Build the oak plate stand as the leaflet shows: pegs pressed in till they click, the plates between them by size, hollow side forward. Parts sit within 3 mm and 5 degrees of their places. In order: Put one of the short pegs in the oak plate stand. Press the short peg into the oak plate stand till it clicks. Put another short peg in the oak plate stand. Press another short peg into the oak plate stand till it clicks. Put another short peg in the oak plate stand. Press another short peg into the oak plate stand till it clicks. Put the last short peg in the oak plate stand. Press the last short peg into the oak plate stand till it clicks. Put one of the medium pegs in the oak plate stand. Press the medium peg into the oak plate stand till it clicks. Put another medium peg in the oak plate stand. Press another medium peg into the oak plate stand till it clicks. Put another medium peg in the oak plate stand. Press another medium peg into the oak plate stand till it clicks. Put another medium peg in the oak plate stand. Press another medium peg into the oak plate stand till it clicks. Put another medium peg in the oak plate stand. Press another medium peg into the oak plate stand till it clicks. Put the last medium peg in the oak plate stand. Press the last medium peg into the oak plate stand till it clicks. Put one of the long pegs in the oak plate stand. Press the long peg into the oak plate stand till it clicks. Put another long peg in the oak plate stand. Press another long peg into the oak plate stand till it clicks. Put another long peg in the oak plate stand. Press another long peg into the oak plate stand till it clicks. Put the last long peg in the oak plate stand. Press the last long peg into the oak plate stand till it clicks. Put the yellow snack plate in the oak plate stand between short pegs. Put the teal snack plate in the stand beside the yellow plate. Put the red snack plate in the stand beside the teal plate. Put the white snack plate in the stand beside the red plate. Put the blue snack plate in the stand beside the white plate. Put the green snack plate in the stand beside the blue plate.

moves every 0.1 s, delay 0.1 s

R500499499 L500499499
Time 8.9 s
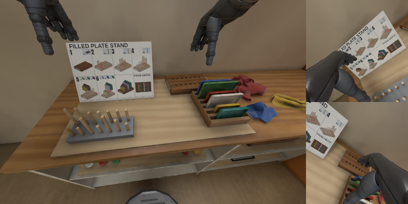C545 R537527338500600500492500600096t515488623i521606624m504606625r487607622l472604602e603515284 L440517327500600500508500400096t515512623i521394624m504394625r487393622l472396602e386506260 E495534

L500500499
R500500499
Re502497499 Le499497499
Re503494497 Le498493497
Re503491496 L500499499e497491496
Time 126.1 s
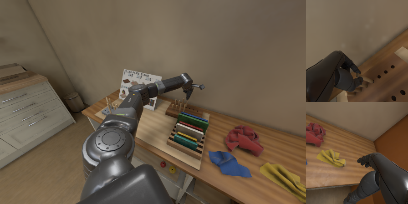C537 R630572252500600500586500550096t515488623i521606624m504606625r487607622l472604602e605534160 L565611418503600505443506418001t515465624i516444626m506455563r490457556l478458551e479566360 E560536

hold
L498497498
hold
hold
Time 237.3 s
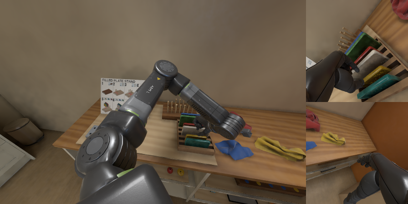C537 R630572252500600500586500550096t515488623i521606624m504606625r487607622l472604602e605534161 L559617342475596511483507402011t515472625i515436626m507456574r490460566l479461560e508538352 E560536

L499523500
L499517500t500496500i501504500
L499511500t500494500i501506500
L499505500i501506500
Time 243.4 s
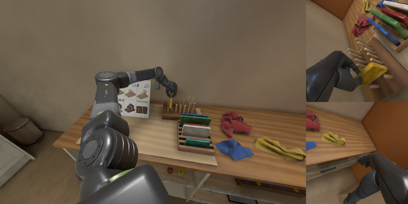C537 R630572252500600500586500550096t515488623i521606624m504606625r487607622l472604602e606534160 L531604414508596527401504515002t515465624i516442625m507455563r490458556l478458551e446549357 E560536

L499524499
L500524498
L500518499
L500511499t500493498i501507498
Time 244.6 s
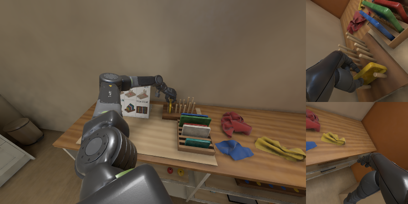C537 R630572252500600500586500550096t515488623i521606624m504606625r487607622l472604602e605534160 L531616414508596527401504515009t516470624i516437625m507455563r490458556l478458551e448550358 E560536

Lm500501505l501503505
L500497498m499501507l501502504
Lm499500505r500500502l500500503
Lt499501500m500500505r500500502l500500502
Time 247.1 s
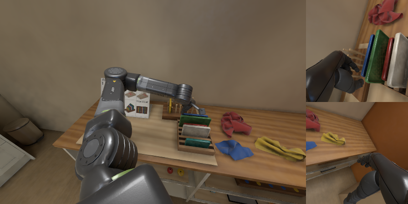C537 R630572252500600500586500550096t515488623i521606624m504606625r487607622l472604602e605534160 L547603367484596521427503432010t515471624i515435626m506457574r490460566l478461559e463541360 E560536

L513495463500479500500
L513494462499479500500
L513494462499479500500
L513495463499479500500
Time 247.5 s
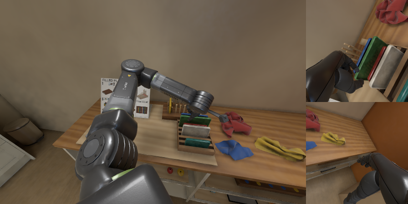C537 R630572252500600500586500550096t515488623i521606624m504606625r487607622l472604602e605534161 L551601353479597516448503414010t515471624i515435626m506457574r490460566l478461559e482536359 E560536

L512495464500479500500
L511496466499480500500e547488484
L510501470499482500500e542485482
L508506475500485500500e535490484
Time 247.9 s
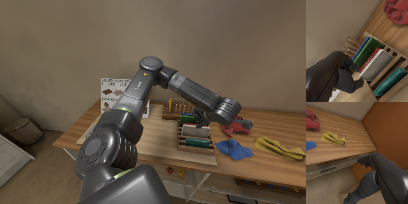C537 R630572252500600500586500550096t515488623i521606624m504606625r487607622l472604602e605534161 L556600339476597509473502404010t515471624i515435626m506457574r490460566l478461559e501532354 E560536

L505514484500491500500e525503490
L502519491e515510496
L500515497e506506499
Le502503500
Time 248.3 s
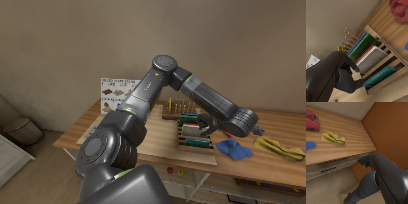C537 R630572252500600500586500550096t515488623i521606624m504606625r487607622l472604602e605534161 L558606333475597506484502401010t515471624i515435626m506457574r490460566l478461559e508533351 E560536

hold
hold
hold
hold
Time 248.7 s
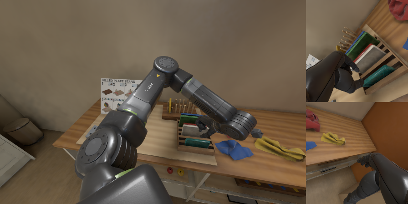C537 R630572252500600500586500550096t515488623i521606624m504606625r487607622l472604602e605534161 L558606333475597506484502401010t515471624i515435626m506457574r490460566l478461559e508533351 E560536

hold
L499500501
hold
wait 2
L498508500
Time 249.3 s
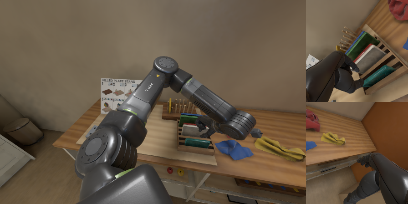C537 R630572252500600500586500550096t515488623i521606624m504606625r487607622l472604602e605534161 L558607333475597506484502401010t515471624i515435626m506457574r490460566l478461559e508534351 E560536

L498517500501500500500
L498529500
L499533500
L499530500
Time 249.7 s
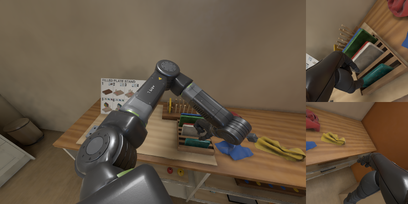C537 R630572252500600500586500550096t515488623i521606624m504606625r487607622l472604602e605534161 L558616334475596507484503401010t515471624i515435626m506457574r490460566l478461559e510539352 E560536

L499521500t500497500i500503500
L499511499t500495500i500506500
L499504499i501506500
Lt500495500i501506500
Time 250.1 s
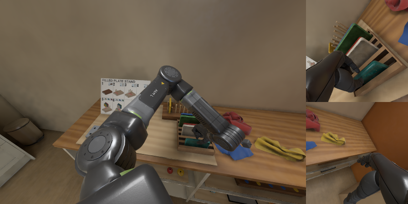C537 R630572252500600500586500550096t515488623i521606624m504606625r487607622l472604602e605534161 L558622334475597507484503401004t515467624i515440626m506457574r490460566l478461559e511543351 E560536

Lt500499500i500502500
Lt501494498i501507498m500500499
Lt501489496i502512495m500500497r500500497l501500497
L499500500t502486495i503515494
Li502513495m500500497r500500497
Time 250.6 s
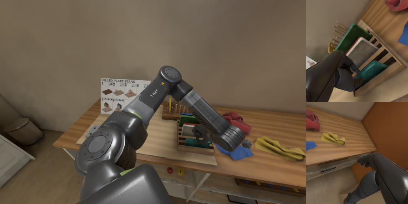C537 R630572252500600500586500550096t515488623i521606624m504606625r487607622l472604602e605534161 L558622334475597507484503401002t515466624i516442625m506456572r490460563l479461557e511543351 E560536

Lt501485495i502514495m500500497r500500497l501500498
Lm500500497l501500498
Lm500500497r500500497l500500498
L499494500m500500497r500499497l500500498e500495499
L499484500e498489499
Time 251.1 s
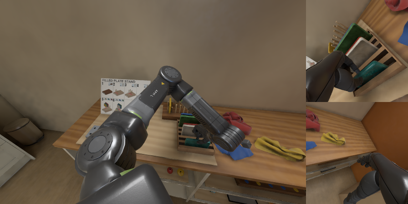C537 R630572252500600500586500550096t515488623i521606624m504606625r487607622l472604602e605534161 L558622334475597507484503401002t515466624i516442625m506456568r490460559l479460554e511542351 E560536

L500472500m500500497r500499498l500499498e494482500
L499464500
L499454499m500500497r500499498l500499498
L499445500e488465496
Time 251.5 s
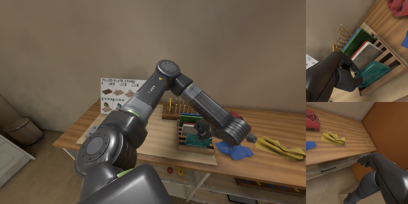C537 R630571252500600500586500550096t515488623i521606624m504606625r487607622l472604602e605534161 L558610334475597507484503401002t515466624i516442625m507456565r490459557l478459552e508535351 E560536

L498442505500501500500e483459495
L495446515500502500500t502486496m500499499r500499499l500499499e475465498
L493458521500506500500
L493473523500513500500
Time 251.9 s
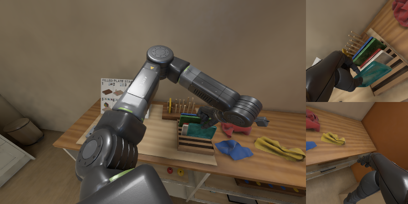C537 R630572252500600500586500550096t515488623i521606624m504606625r487607622l472604602e605534161 L557590338475597508480503402002t515466624i516442625m507455563r490458556l478458551e499522351 E560536

L493486524500520500500
L492493529500522500500
L490494533500522500500
L489495536501522500500
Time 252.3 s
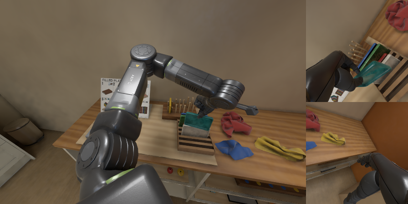C537 R630571252500600500586500550096t515488623i521606624m504606625r487607622l472604602e605534161 L554586349478597514455502411002t515466624i516442625m507455563r490458556l478458551e484525356 E560536

L488495537501522500500
L489495537500522500500
L489494538500522500500
L489494538500522500500
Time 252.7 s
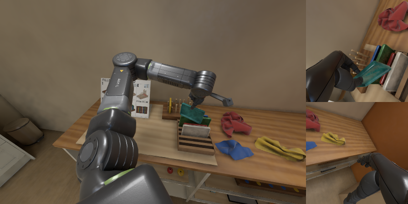C537 R630571252500600500586500550096t515488623i521606624m504606625r487607622l472604602e605534160 L551585364483597519431502427002t515466624i516442625m507455563r490458556l478458551e466532359 E560536

L489495537501522500500
L489494537500522500500
L489494537500522500500
L489494537500522500500
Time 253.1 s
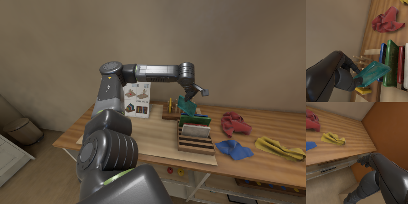C537 R630571252500600500586500550096t515488623i521606624m504606625r487607622l472604602e605534160 L547583379488597523414502450002t515466624i516442625m507455563r490458556l478458551e452540358 E560536

L489494537501522499500
L489494537501523500500
L489495537500522500500
L490495537500522500500e500500500
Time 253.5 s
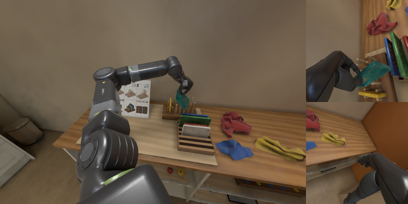C537 R630571252500600500586500550096t515488623i521606624m504606625r487607622l472604602e606534160 L543582393496597525403502477002t515466624i516442625m507455563r490458556l478458551e447544357 E560536

L490495535501522500500e504496501
L491495530501523500500
L492500526501520500500
L493510525501516500500
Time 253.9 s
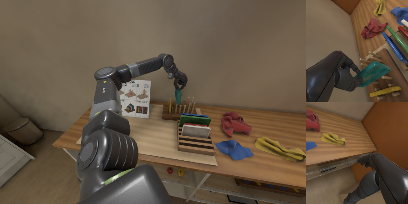C537 R630572252500600500586500550096t515488623i521606624m504606625r487607622l472604602e606534160 L540581406503597525400502505002t515466624i516442625m507455563r490458556l478458551e449543358 E560536

L494518522501511500500
L496523513
L498520505
hold
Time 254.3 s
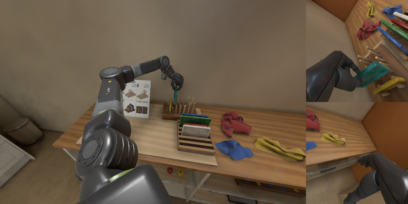C537 R630572252500600500586500550096t515488623i521606624m504606625r487607622l472604602e605534160 L539590413506597525401502515002t515466624i516442625m507455563r490458556l478458551e452545358 E560536

L499501498
hold
hold
L500498499
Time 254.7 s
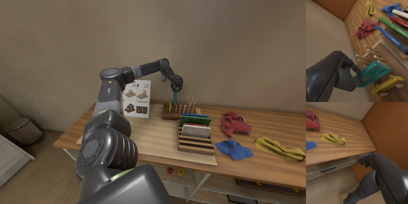C537 R630572252500600500586500550096t515488623i521606624m504606625r487607622l472604602e605534160 L538591413506597525401502515002t515466624i516442625m507455563r490458556l478458551e452545359 E560536

hold
L500499499499500500500
L499500498498498500500
L499501498498498500500
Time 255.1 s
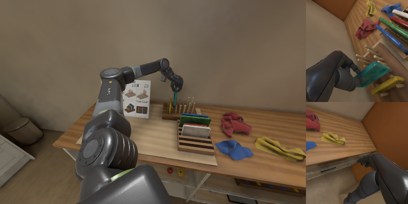C537 R630572252500600500586500550096t515488623i521606624m504606625r487607622l472604602e605534160 L538591413506597524401502514002t515466624i516442625m507455563r490458556l478458551e453545359 E560536

L499500498499498500500
L499503499
L500508499
L500514498t502485495i502514495r499499500
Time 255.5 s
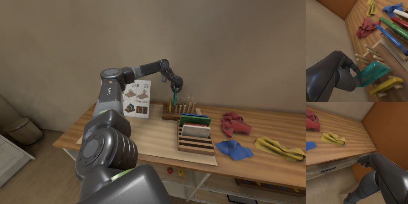C537 R630572252500600500586500550096t515488623i521606624m504606625r487607622l472604602e605534160 L538593413505597523401502512002t515466624i516442625m507455563r490458556l478458551e453546359 E560536

L501517498
L501518498
L500519498
L500522498
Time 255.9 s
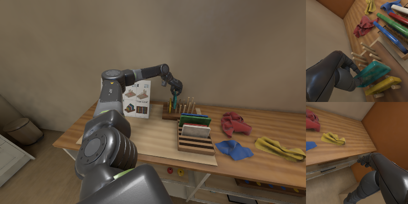C537 R630572252500600500586500550096t515488623i521606624m504606625r487607622l472604602e605534160 L539601413505597523401502512002t515465624i516442625m507455563r490457556l478458551e453547359 E560536

L500528499e505504501
L499528499e504503501
L499522499
L500512498t501493498i501507498
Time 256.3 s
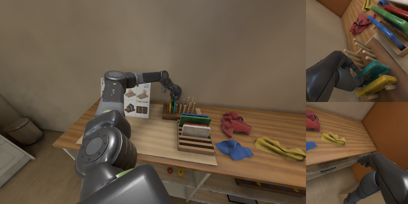C537 R630572252500600500586500550096t515488623i521606624m504606625r487607622l472604602e605534160 L539611413505597523401502512002t515465624i516442625m507455563r490457556l478458551e454549359 E560536

L500506498t499500500i500501500
L500501498t500501500i500499500
Lt500502500i500499500
Lt501502500i500498500
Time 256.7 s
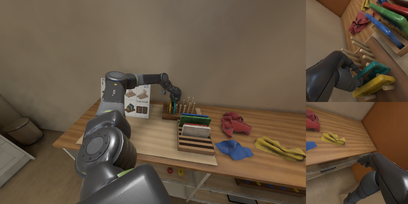C537 R630572252500600500586500550096t515488623i521606624m504606625r487607622l472604602e605534160 L539613413505597523401502512005t514468624i516440626m507455563r490457556l478458551e455549360 E560536

Lt501502500i500497500
L500499499t500503500i499496500
Lt500502500m500502503r500501504l500501503
Lm500503505
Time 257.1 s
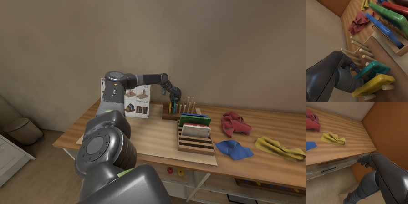C537 R630572252500600500586500550096t515488623i521606624m504606625r487607622l472604602e605534160 L539613413505597523401502512010t515470624i515436626m507456564r490457557l478459551e455549359 E560536

L500498498m500501507r500502507l501502506
L500497497r500500504l501501503
Lm500500504r500499503
L500498498m500500502r500500502l500500502
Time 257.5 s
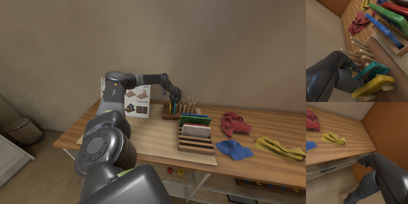C537 R630572252500600500586500550096t515488623i521606624m504606625r487607622l472604602e605534160 L539613412505597523401502512009t515471624i515435626m507457570r490458563l478460556e454549359 E560536

Lm500500502
Lm500500502
L500497499r500501501l501500502
L501488497m499499502
L502479494500499500500r500501501
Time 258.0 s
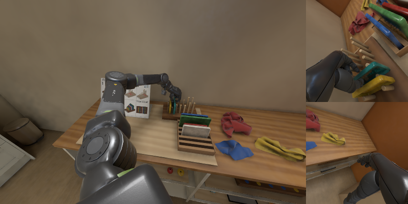C537 R630572252500600500586500550096t515488623i521606624m504606625r487607622l472604602e605534160 L539612412505597523401502512009t515471624i515435626m507457573r490459565l479461559e454549359 E560536

L504477488500494500500r500500501
L506481482500488500500
L508488478500483500500
L510492476501480500500
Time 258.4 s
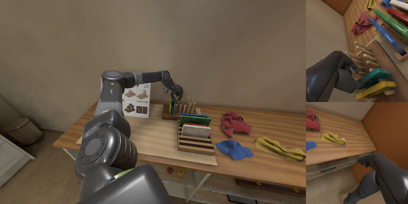C537 R630572252500600500586500550096t515488623i521606624m504606625r487607622l472604602e605534160 L541606408503597524400502502010t515471624i515435626m506457574r490460566l479460559e450548358 E560536

L511495474501478500500
L512495473501478499500
L512495473501478499500
L513495472501478499500
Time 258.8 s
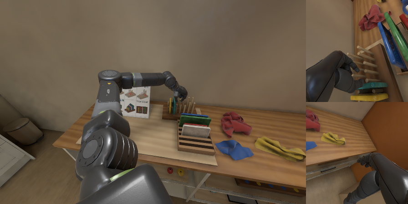C537 R630572252500600500586500550096t515488623i521606624m504606625r487607622l472604602e606534160 L545604399496597525403503475010t515471624i515435626m506457574r490459566l479460560e450547358 E560536

L513495472501478499500
L513495472501477499500
L513495473501477499500
L513495472500477500500
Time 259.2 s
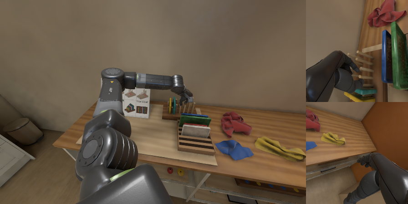C537 R630572252500600500586500550096t515488623i521606624m504606625r487607622l472604602e605534160 L549603388490597524415504448010t515471624i515435626m506457574r490459566l479460560e456544360 E560536

L513495472500478500500
L512495472501478500500
L512496472501478499500
L512496472501478499500e540487499
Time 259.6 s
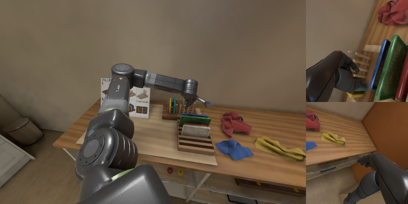C537 R630572252500600500586500550096t515488623i521606624m504606625r487607622l472604602e605534160 L554601378484596521433505426010t515471624i515435626m506457574r490459566l479460560e469540361 E560536

L512496472500478500500e542487497
L512496473500478500500e545487494
L511496474500478500500
L510496475501478500500
